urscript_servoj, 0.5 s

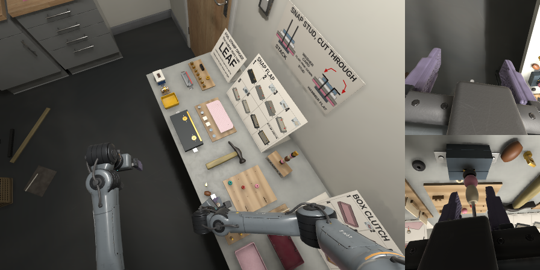R joints 15 16 -89 80 -1 -88 -33, 231 -88 91, 24 -41 -88, 87 50 0, 40. L joints -2 -1 3 102 -2 -100 -1, 420 260 264, 0 0 -100, 0 -100 0, 94. Torso joints 756. Base. Camera 215 -9 1043, 36 -6 -93, -17 -99 0
servoj([0.2665, 0.2855, -1.5592, 1.3914, -0.0089, -1.5297, -0.5822]) # right
rq_move(145) # right
servoj([-0.0350, -0.0090, 0.0510, 1.7856, -0.0404, -1.7502, -0.0114]) # left
rq_move(0) # left
set_torso([0.756])
set_base([0.000, 0.000, 0.0000])

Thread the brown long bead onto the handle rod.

servoj([0.2703, 0.3944, -1.5060, 1.7455, 0.0194, -1.7717, -0.6646]) # right
servoj([-0.0346, -0.0091, 0.0510, 1.7871, -0.0404, -1.7521, -0.0115]) # left
set_base([0.000, 0.000, 0.0001])
